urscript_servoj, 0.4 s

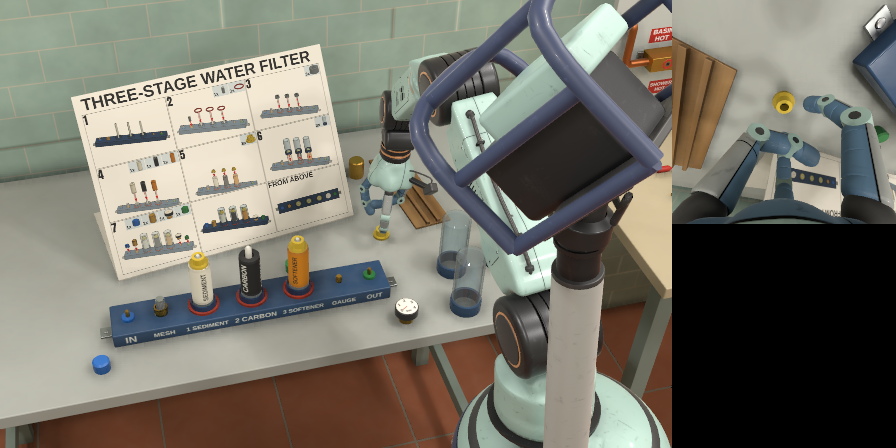R joints 56 47 84 16 46 -107, 328 -466 51, 7 6 -100, 76 65 10, 48, tips 0 29 103, 29 17 147, -29 17 146. Torso joints 290. Base. Camera -3 930 1266, 22 -72 -65, -95 -30 1
servoj([0.9696, 0.8255, 1.4712, 0.2710, 0.8067, -1.8657])
rq_move(169)
set_thumb([0.000, 0.029, 0.103])
set_index([0.029, 0.017, 0.147])
set_middle([-0.029, 0.017, 0.146])
set_torso([0.290])
set_base([0.000, 0.000, 0.0000])

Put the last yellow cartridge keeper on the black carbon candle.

servoj([0.9276, 0.8202, 1.4769, 0.1449, 0.7773, -1.7441])
set_index([0.029, 0.016, 0.147])
set_middle([-0.029, 0.016, 0.146])
